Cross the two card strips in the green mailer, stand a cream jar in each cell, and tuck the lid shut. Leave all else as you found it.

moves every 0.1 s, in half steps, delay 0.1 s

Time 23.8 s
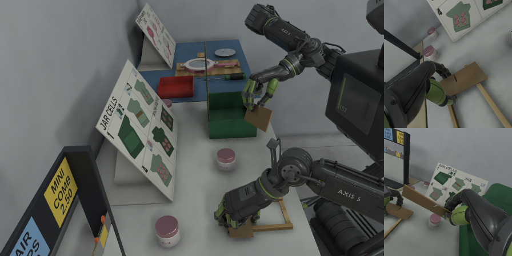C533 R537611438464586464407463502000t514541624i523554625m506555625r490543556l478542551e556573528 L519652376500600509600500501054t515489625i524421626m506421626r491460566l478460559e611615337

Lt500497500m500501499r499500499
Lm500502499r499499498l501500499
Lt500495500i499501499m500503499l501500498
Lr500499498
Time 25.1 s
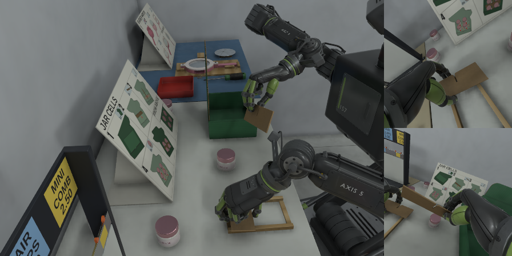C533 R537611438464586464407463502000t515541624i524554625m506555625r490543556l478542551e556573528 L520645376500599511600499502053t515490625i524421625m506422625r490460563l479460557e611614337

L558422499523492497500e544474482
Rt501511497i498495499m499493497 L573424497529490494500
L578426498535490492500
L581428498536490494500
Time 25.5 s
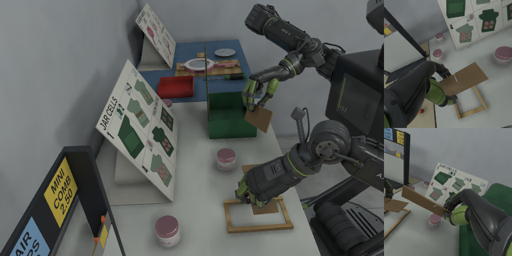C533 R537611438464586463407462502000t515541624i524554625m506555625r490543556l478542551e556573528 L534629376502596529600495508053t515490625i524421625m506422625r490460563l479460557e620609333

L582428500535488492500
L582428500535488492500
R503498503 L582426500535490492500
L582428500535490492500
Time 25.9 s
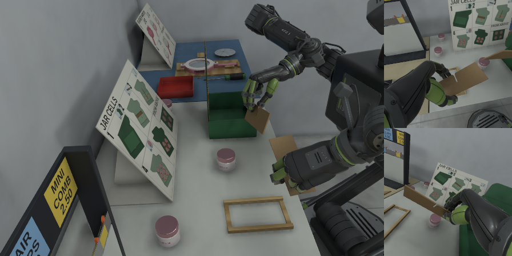C533 R537611438464586463407463502000t515541625i524555626m506555625r490543556l478542551e556573528 L552613376503585553598488515053t515490625i524421625m506422625r490460563l479460557e634608330

L581430501535488492500
L578432503535488492500
L561442512532486489500
L537456526530484486500
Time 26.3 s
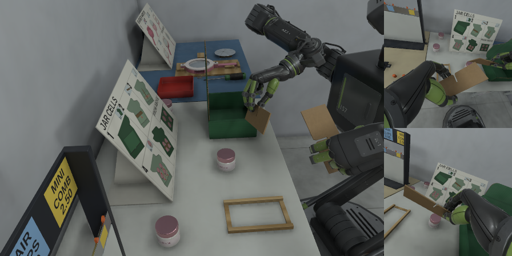C533 R538611438464586463407462502000t515541625i524555626m506555625r490543556l478542551e556573528 L569598377501568573596478519053t515490625i524421625m506422625r490460563l479460557e648608329

L511472542523482481500
L489486556518480478500
Rm500495498 L475494564517478476500
L472498567515476474500e457476504
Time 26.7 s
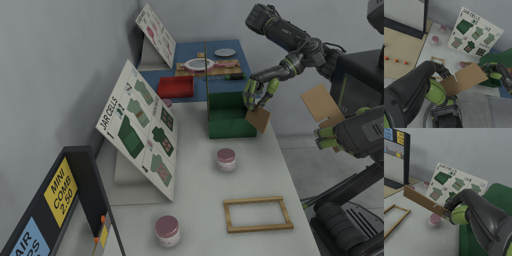C533 R538611438464586464407462502000t515541625i524555626m506555625r490543556l478542551e556573528 L570593387499555583587460528053t515490625i524421625m506422625r490460563l479460557e646607329

L474498566515476474500e454474507
L474496566517476476500
L474498566517476476500
L474498566515476474500
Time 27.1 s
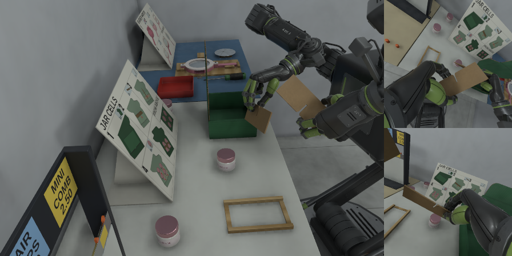C533 R538611438464586464407462502000t515541625i524555626m506555625r490543556l478542551e556573528 L564592401493546589572441537053t515490625i524421625m506422625r490460563l479460557e636602330

L475496567515476474500
L475496567515476477500
L477496566515478477500
L477496566517478476500e452468527
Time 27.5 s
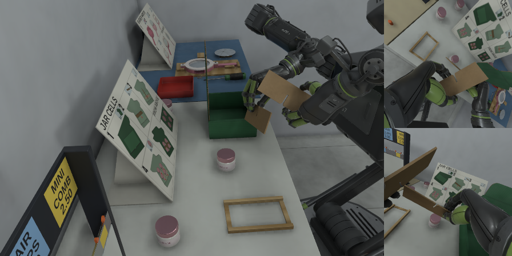C533 R537611438464586464407462502000t515541625i524555626m506555625r490543556l478542551e556573528 L558592416484538591552425540053t515490625i524421625m506422625r490460563l479460557e623597334

L475502564513478479500
L476510562512484483500
L478516552507490489500
L483518540503494495500
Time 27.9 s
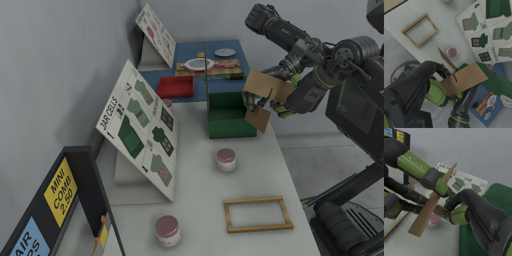C533 R537611438464586464407462502000t515541625i524555626m506555625r490543556l478542551e556573528 L552593429477532592534414538053t515490625i524421625m506422625r490460563l479460557e612591340

L492514525
L497508513
hold
hold
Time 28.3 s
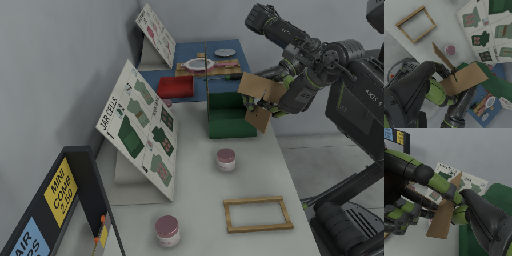C533 R537611438464586464407463502000t515541625i524555626m506555625r490543556l478542551e556573528 L549596434476532592532413538053t515490625i524421625m506422625r490460563l479460557e608591343

hold
L501500502502500499500
L500502500504502499500
L497506497507502496500
L498510494509502495500
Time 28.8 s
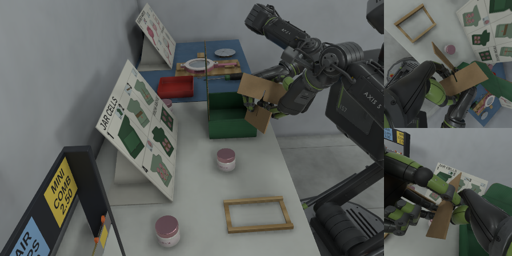C533 R537611438464586463407463502000t515541625i524555626m506555625r490543556l478542551e556573528 L549597433477530593532412536053t515490625i524421625m506422625r490460563l479460557e608592342

L498512494507502496500
L496514495506502498500
L496514495
L496516495
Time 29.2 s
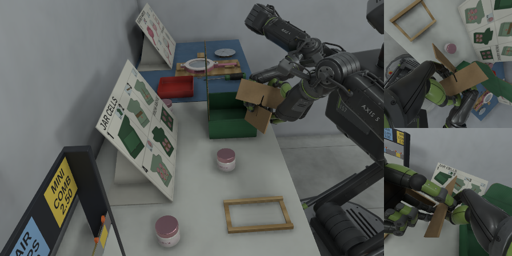C533 R537611438464586463407463502000t515541625i524555626m506555625r490543556l478542551e556573528 L548600432479525594529409531053t515490625i524421625m506422625r490460563l479460557e609596341

L495518494
L494520492
L492524491
L492528491
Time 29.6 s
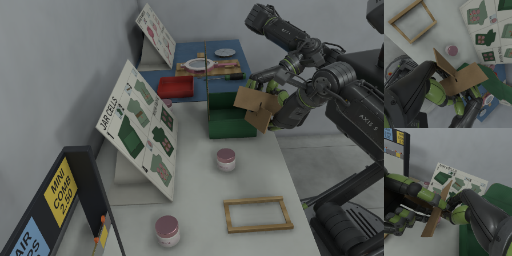C533 R537611438464586463407463502000t515541625i524555626m506555625r490543556l478542551e556573528 L546605430479525594530409531053t515490625i524421625m506422625r490460563l479460557e610598339

L492530491
L492528491
Rt502511496i499494497m499494497 L494522492
L496514495
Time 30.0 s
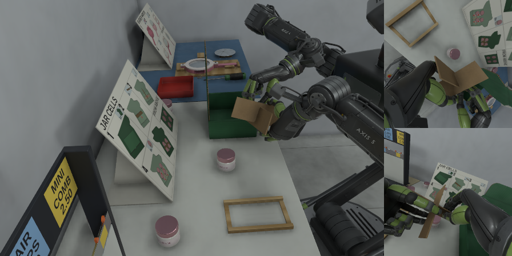C533 R537611438464586464407463502000t515541625i524554626m506555625r490543556l478542551e556573528 L544611428479525595530409530053t515490625i524421625m506422625r490460563l479460557e611602338

L499508498
hold
hold
hold
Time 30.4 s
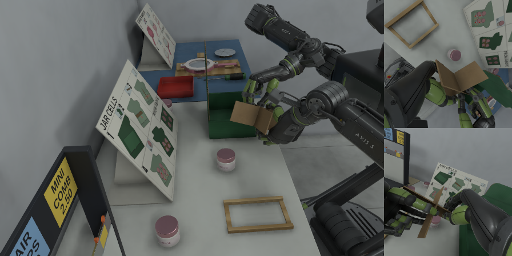C533 R537611438464586464407463502000t515541625i524554625m505555625r490543556l478542551e556573528 L544613427479525594530410531053t515490625i524422625m506422625r490460563l479460557e611603338

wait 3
L503498503
hold
hold
Lt499497500i500501500m500501500
Lt500499500i500501500
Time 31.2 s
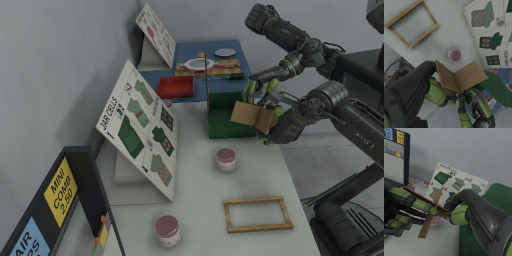C533 R537611438464586464407463502000t515541625i524554625m505555625r490543556l478542551e556573528 L544613427479525594530410531053t515490625i524422625m506422625r490460563l479460557e611603338

Lt500501500i500499500m500499500
Lt500503500i500496500m500497500
Lt500505500i500494500m500494500
Lt500507500i500489500m500489500r500500502l500500501
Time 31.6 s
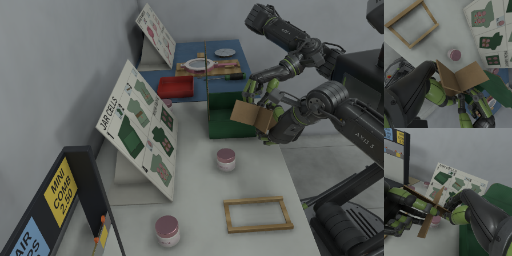C533 R537611438464586464407463502000t515541625i524554625m505555625r490543556l478542551e556573528 L544613427479525594530410531055t515491625i524420625m506420625r490460563l479460557e611603338

Lt500505500l500500502
Lr500500502
Lr500500502
Ll501500501
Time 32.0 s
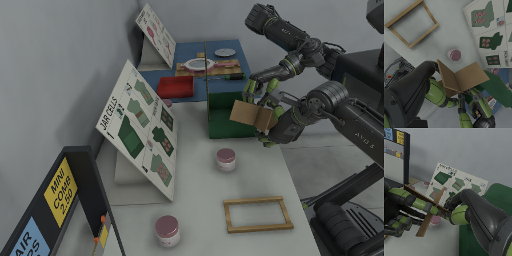C533 R537611438464586464407463502000t515541625i524554625m505555625r490543556l478542551e556573528 L544613427479525594530410531073t515497625i524410625m506410625r490460565l478460558e611603338

hold
L503496500t500499500
L505496496l500501501
L507492484
L513488471
L523480453
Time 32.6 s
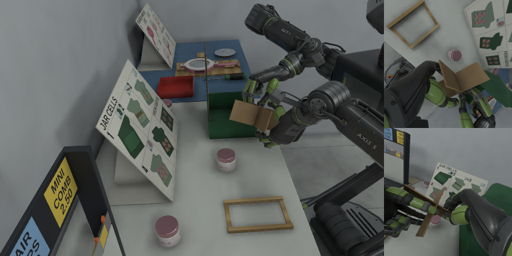C533 R537611438464586463407463502000t515541625i524554625m505555625r490543556l478542551e556573528 L544612425479525594530410531072t515497625i524410625m506410625r490460566l479461560e612604337

L533472439e556500477
R502498506 L543466426e565500478
R500498516502502499500e506496513 L547464422e569502480
R495502538505502493500e510498534 L544464425
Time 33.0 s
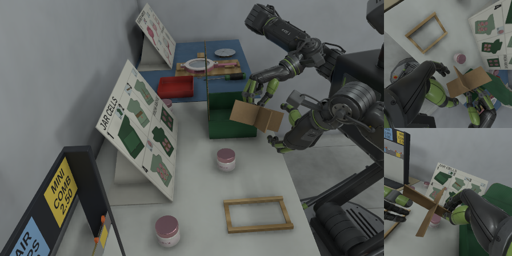C533 R537611438464586464407463502000t515541625i524554625m505555625r490543556l478542551e556573528 L551607412479525594530410531072t515497625i524410625m506410625r490460566l479461560e624604332

R491508562510502490500 L538468433
R486510587514504486500 L526478456
R483512599517504483500 L513488479
R483514605519504485500e529522585 L505494493
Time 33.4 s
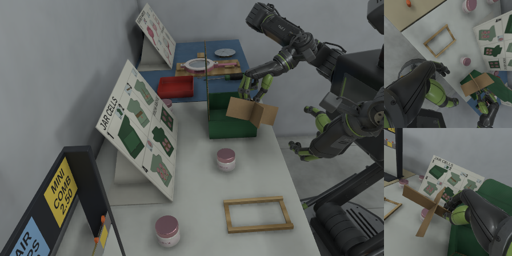C533 R536612451470591470405469502000t515541625i524554625m505555625r490543556l478542551e558574540 L559601397479525594530410530072t515497625i524410625m506410625r490460566l479461560e635605330

R483514605520504483500e533524581
R483512605519506482500e535526575
R483514605519506482500
R483514605517506483500
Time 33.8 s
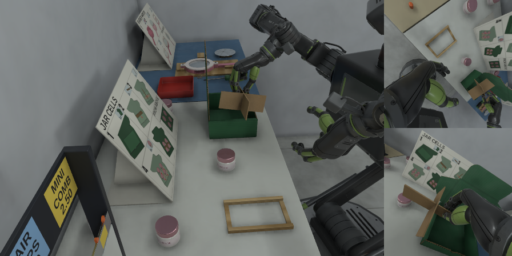C533 R532616474481597484402482502000t515541625i524554625m505555625r490543556l478542551e565580558 L559600396479525594530410531072t515497625i524410625m506410625r490460566l479461560e636605330

R481516603519506485500
R483520589517504486500t500511496i499495498
R485524570514502489500
R487522544508502494500
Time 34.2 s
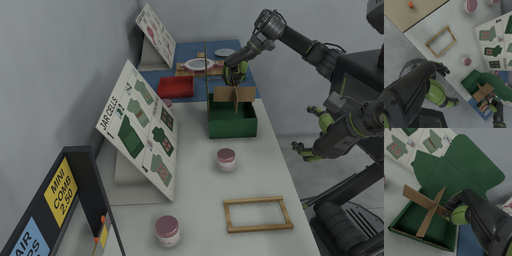C533 R529620496493600497400493504000t515541625i524554625m505555625r490543556l478542551e572588571 L559600396479525594530410531072t515497625i524410625m506410625r490460566l479461560e636605330

R491518520505502496500
hold
R500502500
hold
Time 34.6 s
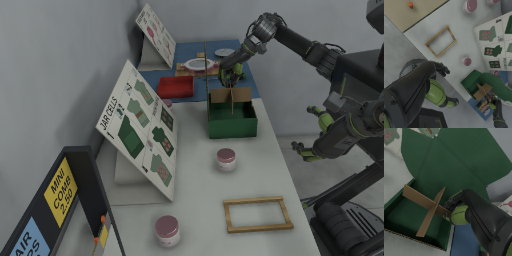C533 R527624502497600502400497504000t515541625i524554625m505555625r490543556l478542551e574592573 L559600396479525594530410531072t515497625i524410625m506410625r490460566l479461560e636605330

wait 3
L500498500
R500498500 L499498498
hold
L500500500
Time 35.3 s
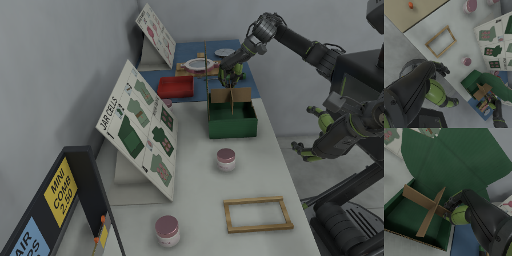C533 R527624502497600502400497504000t515541625i524554625m505555625r490543556l478542551e574592573 L559600396479525594530410531072t515497625i524410625m506410625r490460566l479461560e636605330

hold
hold
R500506500e504496502
R500514500500498503500
R500526500
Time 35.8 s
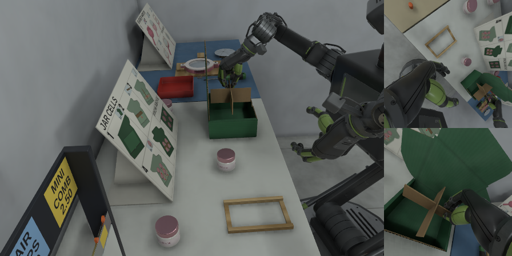C533 R526625502497600502400497505000t515541625i524554625m505555625r490543556l478542551e574591573 L559601396479525594530410531072t515497625i524410625m506410625r490460566l479461560e636605330

R500538503
R500546503
R500550500
R500550500
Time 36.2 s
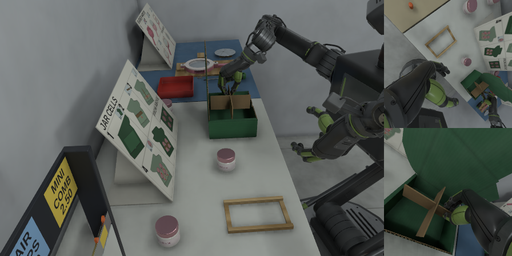C533 R526633502496600502400496504000t515541625i524554625m505555625r490543556l478542551e574595575 L559600396479525594530410531072t515497625i524410625m506410625r490460566l479461560e636605330

R500546500
R501536502
R501526502
R501516502
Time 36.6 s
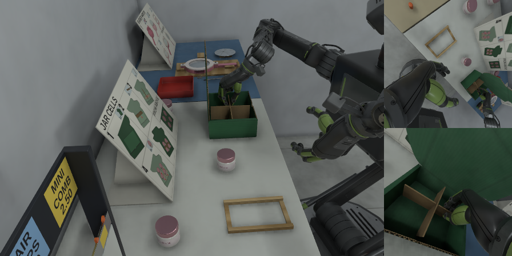C533 R526643502496600502400496504000t515541625i524554625m505555625r490543556l478542551e573599575 L559600396479525594530410531072t515497625i524410625m506410625r490460566l479461560e636605330

R500508500
R500504500
hold
hold
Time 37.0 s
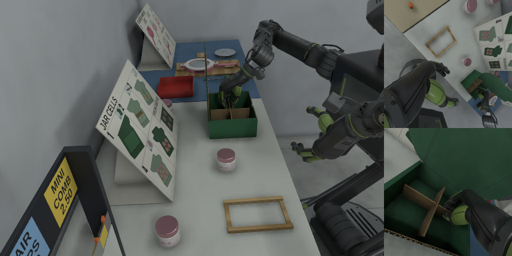C533 R526646502496600502400496504000t515541625i524554625m505555625r490543556l478542551e573600575 L559600396479525594530410531072t515497625i524410625m506410625r490460566l479461560e636605330

hold
Rt501505498i499497499m500497498
Rt500501500i500499500m500499500
Rt500498500i500502500m500502500
Rt500496500i500504500m500505500
Rt500488499i500511500m500511499r500499502l500499501
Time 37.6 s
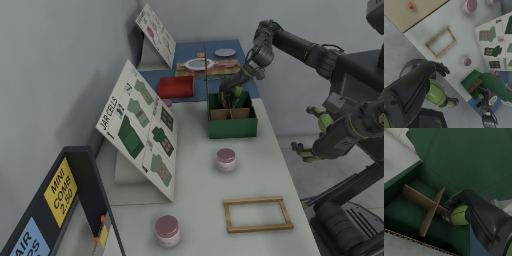C533 R526646502496600502400496504002t515539625i524556625m505556625r490543556l478542551e573600575 L559600396479525594530410531072t515497625i524410625m506410625r490460566l479461560e636605330

Rt500487499i500512500m500511500r500497503l501497503
Rt500490500i500508500m501506500r500498506l500499504
Rt500496500i500502500r500499504l500499503
Rr500500503l500501504
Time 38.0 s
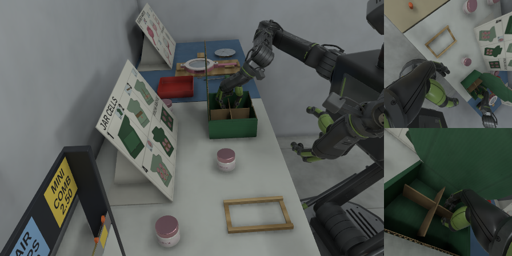C533 R526646502496600502400496504025t515527624i524567625m506567625r490540560l478540554e573600575 L559600396479525594530410531072t515497625i524410625m506410625r490460566l479461560e636605330

Rr500500502l501499504
Rr500500502l501499504
Rr500500502
R500496500r500500502
R500494500r500500502
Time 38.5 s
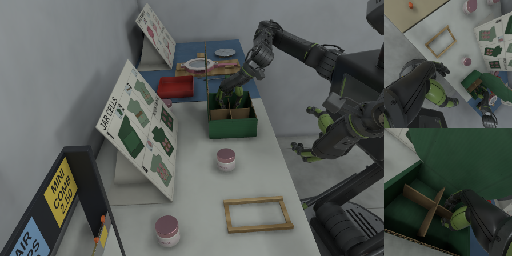C533 R526646502496600502400496504024t515527624i524566625m506566625r490540563l479539559e573600575 L559600396479525594530410531072t515497625i524410625m506410625r490460566l479461560e636605330

R503486500r500500502
R503472500e504482499
R504454505501496502500
R509438514503492503500
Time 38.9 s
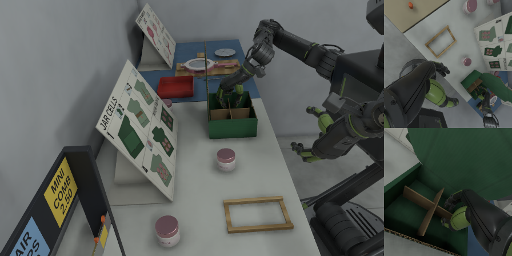C533 R526643502496600501400496504024t515527624i524566625m506566625r490540566l479539559e574598575 L559600396479525594530410531072t515497625i524410625m506410625r490460566l479461560e636605330

R516434529502486506500
R524436545504476507500
R533442559505470509500
R535446565505468512500
